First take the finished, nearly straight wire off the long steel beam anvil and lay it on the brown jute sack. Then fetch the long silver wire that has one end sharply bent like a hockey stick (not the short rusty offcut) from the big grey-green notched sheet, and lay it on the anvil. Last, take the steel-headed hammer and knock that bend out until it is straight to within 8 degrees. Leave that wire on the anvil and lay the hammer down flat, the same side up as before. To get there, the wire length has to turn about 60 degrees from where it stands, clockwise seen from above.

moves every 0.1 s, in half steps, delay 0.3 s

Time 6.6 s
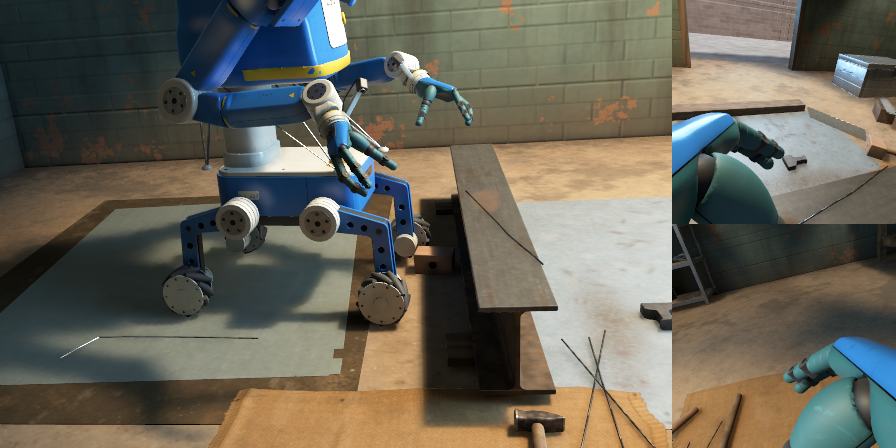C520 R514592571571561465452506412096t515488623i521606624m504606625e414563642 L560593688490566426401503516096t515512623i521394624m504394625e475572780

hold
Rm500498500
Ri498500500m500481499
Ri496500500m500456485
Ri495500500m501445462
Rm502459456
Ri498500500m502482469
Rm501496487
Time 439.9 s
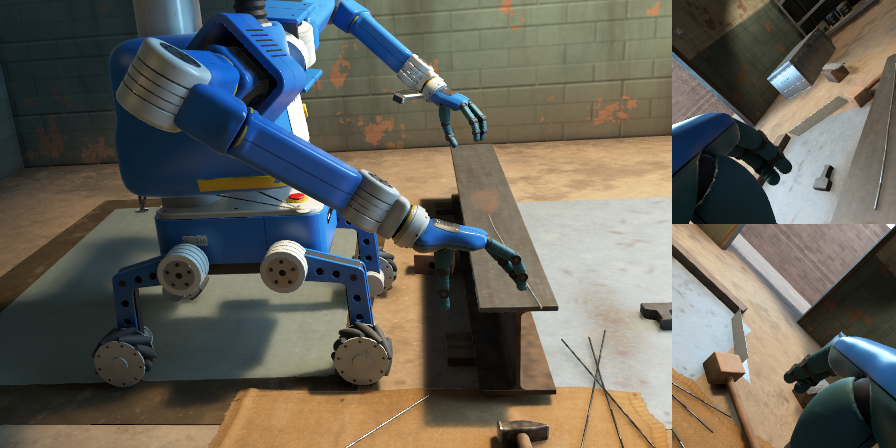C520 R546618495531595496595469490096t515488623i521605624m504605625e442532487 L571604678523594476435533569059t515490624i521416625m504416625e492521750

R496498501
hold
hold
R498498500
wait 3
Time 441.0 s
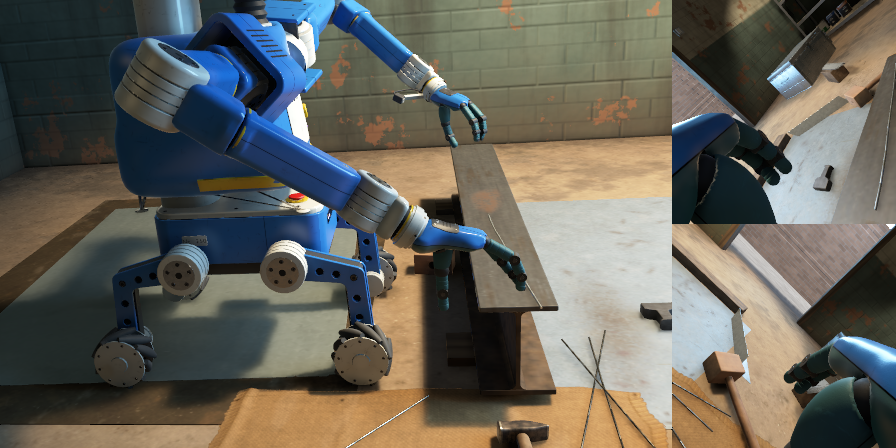C520 R546618495531595496595469490096t515488623i521605624m504605625e441532487 L571604678523594476435533569059t515490624i521416625m504416625e492521750

hold
hold
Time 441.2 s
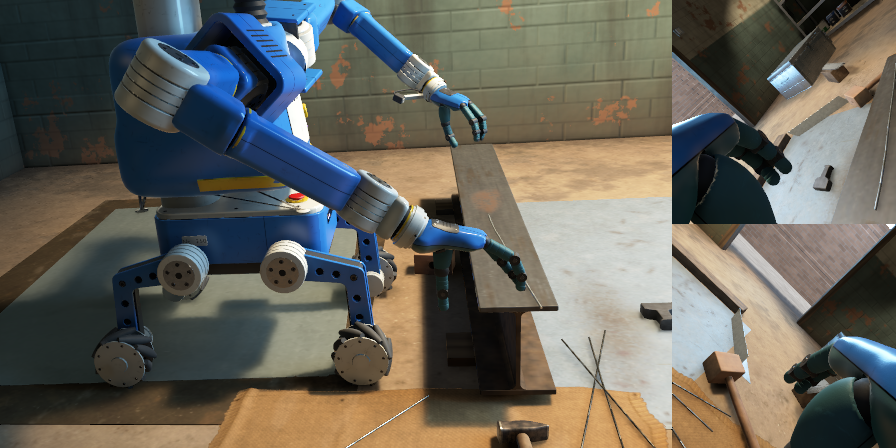C520 R546618495531595496595469490096t515488623i521605624m504605625e441532487 L571603678523594476435533569059t515490624i521416625m504416625e492521750

done
